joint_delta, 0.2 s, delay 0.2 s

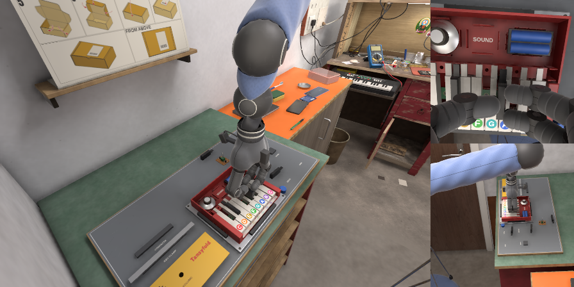R joints 107 26 -126 113 -59 4 -71, 678 -102 69, 0 0 -100, -44 -90 0, 3, tips 0 -14 159, 15 11 161, -15 12 161. Torso joints 714. Camera 629 293 524, 25 -75 -60, -96 -29 -4

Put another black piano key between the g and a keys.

R494510501503513489494497t500504498i500497499m500497499
